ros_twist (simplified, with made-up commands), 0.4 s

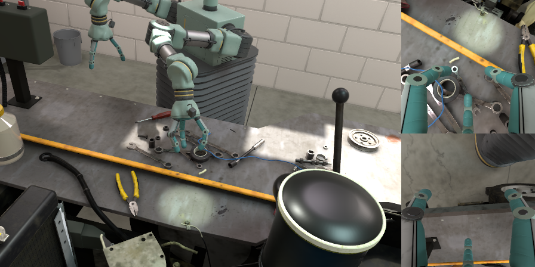R 507 -107 120, 0 0 -100, 0 100 0, 142, tips 0 -82 147, 71 41 147, -71 41 147. L 544 497 70, 22 45 -87, 97 2 26, 71, tips 0 43 145, 37 -22 145, -38 -22 145. Camera 1146 1161 796, -56 -57 -60, -75 65 9

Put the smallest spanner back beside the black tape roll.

right_twist: {linear: {x: 0.000, y: 0.000, z: 0.000}, angular: {x: 0.00, y: 0.00, z: 0.00}}
right_gripper: {position: 0.142}
right_thumb: {thumb_x: 0.000, thumb_y: 0.000, thumb_z: 0.000}
right_index: {index_x: 0.000, index_y: 0.000, index_z: 0.000}
right_middle: {middle_x: 0.000, middle_y: 0.000, middle_z: 0.000}
left_twist: {linear: {x: 0.119, y: 0.014, z: 0.036}, angular: {x: 0.20, y: -0.22, z: -0.38}}
left_gripper: {position: 0.115}
left_thumb: {thumb_x: 0.000, thumb_y: 0.055, thumb_z: 0.005}
left_index: {index_x: 0.053, index_y: -0.029, index_z: 0.005}
left_middle: {middle_x: -0.052, middle_y: -0.031, middle_z: 0.005}
